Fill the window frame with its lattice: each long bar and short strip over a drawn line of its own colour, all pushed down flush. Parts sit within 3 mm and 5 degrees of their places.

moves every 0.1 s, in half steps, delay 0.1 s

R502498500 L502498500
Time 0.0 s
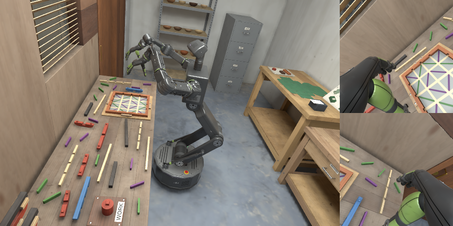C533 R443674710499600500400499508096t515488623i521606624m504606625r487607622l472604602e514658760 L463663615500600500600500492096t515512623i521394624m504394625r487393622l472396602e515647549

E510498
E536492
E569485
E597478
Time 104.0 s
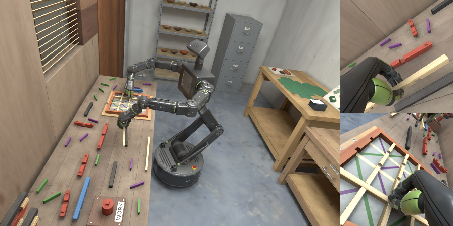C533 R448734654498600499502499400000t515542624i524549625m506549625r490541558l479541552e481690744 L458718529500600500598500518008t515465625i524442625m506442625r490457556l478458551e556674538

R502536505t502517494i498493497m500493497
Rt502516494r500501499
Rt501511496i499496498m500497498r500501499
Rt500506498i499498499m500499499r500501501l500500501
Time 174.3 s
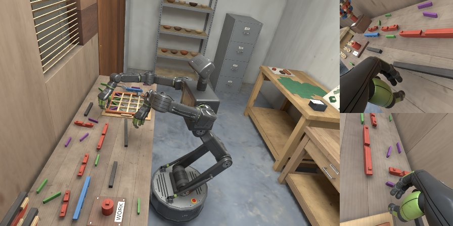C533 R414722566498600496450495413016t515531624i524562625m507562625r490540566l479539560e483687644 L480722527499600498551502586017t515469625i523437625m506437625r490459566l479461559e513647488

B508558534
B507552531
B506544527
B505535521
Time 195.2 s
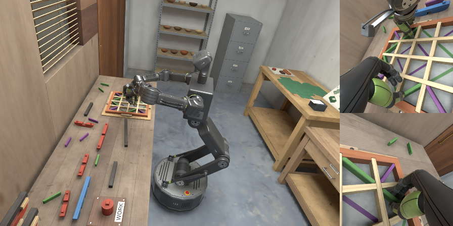C533 R439738663497600504421495561006t515536624i523558625m506556625r490543557l479541552e517696699 L458722609501600499575499433017t515469625i523437626m506437625r490460566l478461560e493652522

Rt500505499m500496498 L500498494t500502500i500498500m500498500
Rt500502500i500499500m500499500 L494498460500494500500
Rt500499500i500501500m500501500 L484498423500488500500
R502494498t500497500i500504500m500504500 L479498395500484500500e536506422
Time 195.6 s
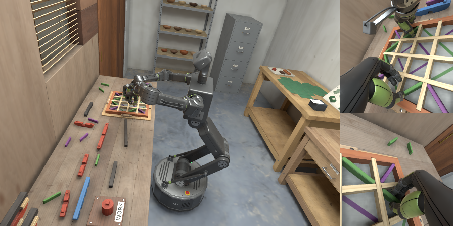C533 R439738663497600504421495561007t514535625i524558625m506556626r490543557l479541552e517696698 L457722603501600499577498436020t515471625i523436626m506436625r490460566l478461560e496653515

R502484498t500496500i500505500m500504500 L476500381500482500500e544508418
R502472500i500503500m500503500 L476498381500482500500e548512422
R502466502m500503500r500498503l500499502 L476498381498480500500e550516427
R504454508500504500500r500498504l500500503 L476498381498480500500e553520431
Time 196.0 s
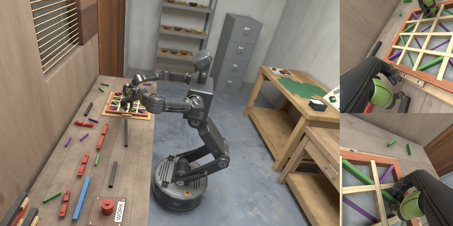C533 R439735663497600504421495561015t514531625i524563625m506561626r490543557l479541553e517694699 L451723578502600500584499446021t514471625i523435626m506435625r490460566l478461560e507656497

R509442518500508500500r500500504l500499503 L476498383500482502500e553522439
R524446545498522500500r500500504 L474500381500482502500e553522445
R540460576498538498500r500501503l500500502 L474498381498482500500e550522453
R549478596498548498500r500500502l500500502 L476498383498482500500e546522462
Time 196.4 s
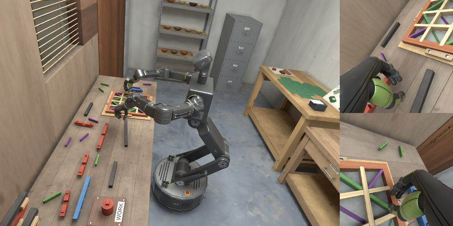C533 R442724670497600504429495570016t514531625i524563625m506562625r490541563l478540556e519689703 L446723552501600500591499459021t514471625i523435626m506435625r490460566l478461560e519661485

R553494603498552498500t501498500i500502500m500502500r500500502 L474498385500482500500e542520468
R555500607498554498500r500499502l500500502 L474498383500480500500e537528472
R553498605498552498500m500502500e538488542 L476498383498480502500e531530476
R555500605498552498500t500499500l501500501e540470544 L476500381498480502500
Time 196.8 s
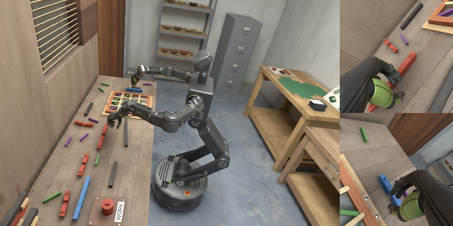C533 R454723692499600502461498592019t515529625i524564625m506564625r490541565l478540558e527689712 L440723526501600500596499472021t514471625i523435626m506435625r490460566l478461560e528666478

R553500599498550500500l501499501e538462540 L474496381500482500500
R544506582498542500500e532468530 L474496383500482500500
R531514561498530500500 L476498383498482502500
R518510533500516500500 L474500383498482502500
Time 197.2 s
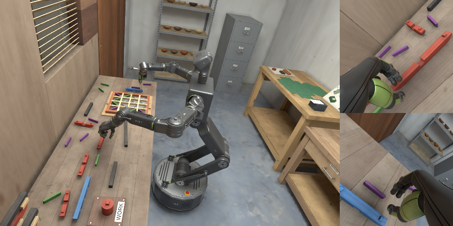C533 R464725712500600500495500600020t515529625i524564625m506565625r490540566l479539560e534683720 L434723497501600500599499487021t514471625i523435626m506435625r490460566l478461560e531669476

L474500383498480500500
R502498500500500500500 L476500387500482500500
L479500395500484502500
L482508413498486502500e471498515
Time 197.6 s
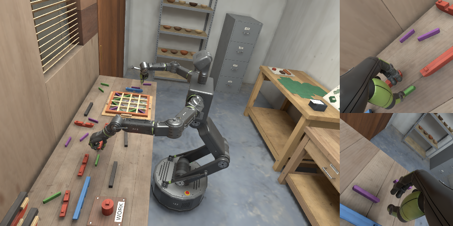C533 R465725713500600500498500600020t515529625i524564625m506565625r490540566l479539560e535683720 L429724475501600501600499499021t514471625i523435626m506435625r490460566l478461560e528670477

L487512437498488502500
L494506466
L500500490
hold
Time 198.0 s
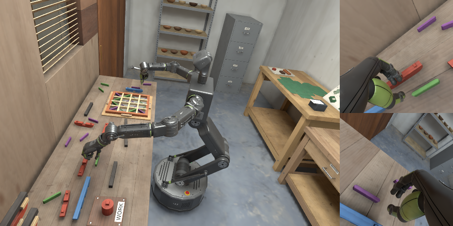C533 R465725713500600500498500600020t515529625i524564625m506565625r490540566l479539560e535683720 L427726463500600500600500506021t514471625i523435626m506435625r490460566l478461560e524670479

hold
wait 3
R502498504 L504494504
hold
hold
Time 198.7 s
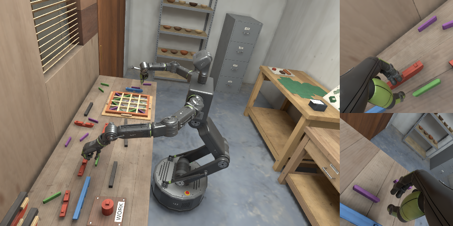C533 R465725713500600500498500600020t515529625i524564625m506565625r490540566l479539560e535683720 L427726463500600500600500506021t514471625i523435626m506435625r490460566l478461560e524670479

L502498502
hold
R486502501 L505500516
R462504502500502500500 L510502540500498500500
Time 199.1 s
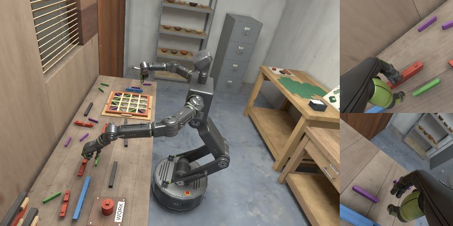C533 R465725714500600500498500600020t515529625i524564625m506565625r490540566l479539560e534683719 L427726464500600500600500506021t514471625i523435626m506435625r490460566l478461560e525670479

R446514501 L513514551
R442528501 L512530549500498500500
R458542502 L512542535
R480550503 L507546520500498500500
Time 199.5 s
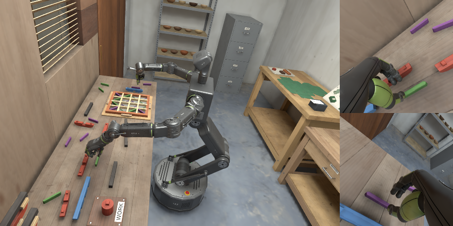C533 R453730713501600500499500600020t515529625i524564625m506565625r490540566l479539560e526685712 L429731473500600500600500507021t514471625i523435626m506435625r490460566l478461560e528671477

R496548502 L504540508
R502536502 L504532504
R504524502t500506500i500495500m500495500 L502520502500500500500t501493500i500506500m500505500
R502512502 L502510502
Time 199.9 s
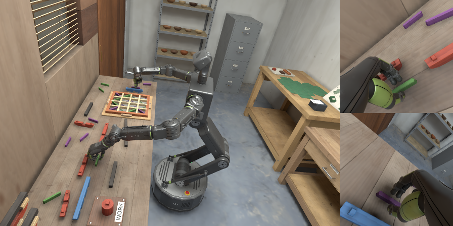C533 R451739714500600500499500600020t515529625i524564625m506565625r490540566l479539560e526689711 L429740475500600500600500508021t515471625i523435626m506436625r490460566l478461560e527673478

Rt500506500i500495500m500494500 L502502502t500493500i500506500m500505500
R502500500t500505500i500495500m500494500 Lt500494500i500506500m500505500
Rt500505500i500495500m500494500 Lt500494500i500506500m500505500
Rt500500499m500499500 Lt500497499i500503499m500501500
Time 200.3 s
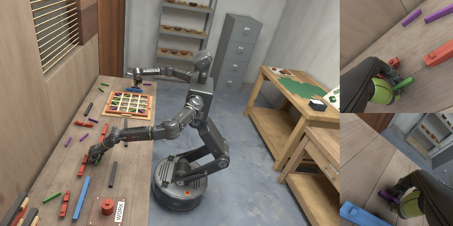C533 R451740714500600500499500600007t515535625i524558626m507558626r490540566l479539560e526690711 L429741475500600500600500508007t515464625i524442626m506442626r490460566l478461560e527673478

Rt500506498i499498499m500498498l500500499 Lt500492497i499504498m500502498r500500499l501500499
Rt501510496i499498498m499497497r500500497l500500497 Lt501490496i499504498m500503498r500500497l501500497
R502496502t501510497l501500497 L500494502
R502478502i500497499m500496499r500500497e496486500 L502476502r500500497l500500497
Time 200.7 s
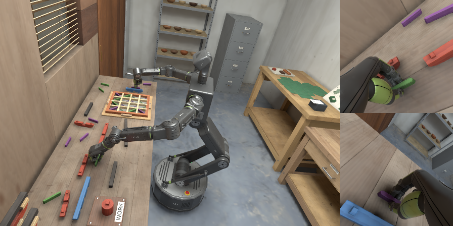C533 R451741713500600500499500600006t515536624i523558625m506557625r490540564l479539558e525690711 L429741475500600500600500508006t515463625i524443626m507442625r490460564l479460558e526673478

R502452502t500507498i499495499r500500497l501501498e496472502 L502450502r500500497e504482500
R504434492500498500500l500500498 L506430510t501492498i499505498m499504498l500500498
R507428474500494498500m499495498r500500497l500500498 L511424529r500500497l500499498
R507438444500486498500r500500497l500500498 L521436555
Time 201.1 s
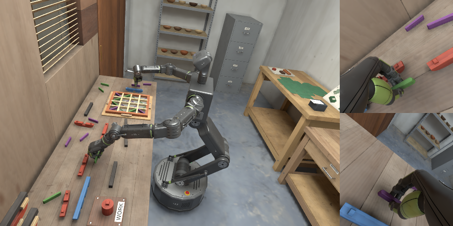C533 R452730712500600500497500600006t515536624i523557626m507557626r490540561l479540555e525684711 L430731476500600500600500508006t515463625i524443626m506442625r490460561l479460555e529670476

R508460412500476498500e485482487 L530458583r500499498l500499498
R509482391500470496500e481474481 L535478604
R508492381500468496500t501508498i500496499m500496498r500501499l500501499e473454473 L540490616
R510498379500468496500e470440465 L540494618r500499499e502496500
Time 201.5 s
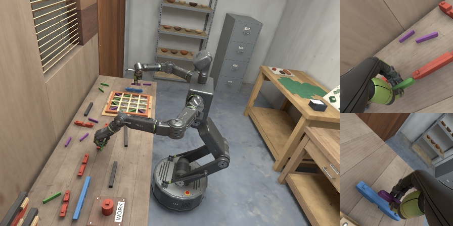C533 R453723689503600501476499597006t515536624i523557626m506557626r490540558l479540553e521677707 L437723498500600500600500508006t515464625i524443626m506442625r490459558l478459553e533668475

R512500379500468494500e468444456 L540496618e488492507
R512496379500466494500r499501499e465458448 L540494620
R512498379502466496500e465478444 L540496618
R512498381502468496500e465478436 L540496616
